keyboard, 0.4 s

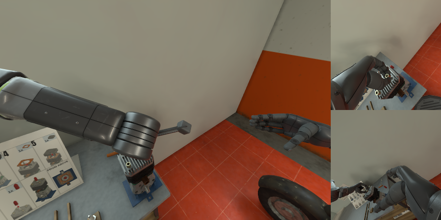R 302 269 252, -97 17 -14, -14 6 99, 96, tips 15 -12 123, 21 106 124, 4 106 125, -13 107 122, -28 104 102. L -65 367 255, 0 100 0, 28 0 -96, 4, tips 16 -38 124, 24 -58 125, 6 -56 125, -11 -43 56, -22 -42 51. Base. Camera 639, 0 61 80, 100 0 0

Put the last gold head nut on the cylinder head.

L> a1 f6 x4
